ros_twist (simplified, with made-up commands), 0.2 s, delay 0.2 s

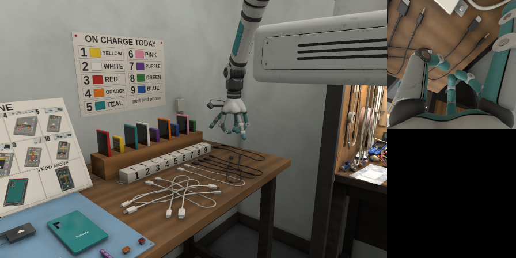R 554 -339 84, 0 0 -100, -31 -95 0, 17, tips 0 -18 131, 110 -36 131, 9 13 131, -9 13 131, -111 -36 130. Base. Camera -31 560 354, 65 -72 -23, -74 -67 -1

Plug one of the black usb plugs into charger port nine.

twist: {linear: {x: 0.005, y: 0.003, z: -0.110}, angular: {x: -0.01, y: 0.00, z: -0.24}}
gripper: {position: 0.020}
thumb: {thumb_x: 0.000, thumb_y: 0.000, thumb_z: 0.000}
index: {index_x: 0.000, index_y: 0.000, index_z: 0.000}
middle: {middle_x: 0.000, middle_y: 0.000, middle_z: 0.000}
ring: {ring_x: 0.000, ring_y: 0.000, ring_z: 0.000}
little: {little_x: 0.000, little_y: 0.000, little_z: 0.000}
cmd_vel: {linear: {x: 0.000, y: 0.000}, angular: {z: 0.00}}
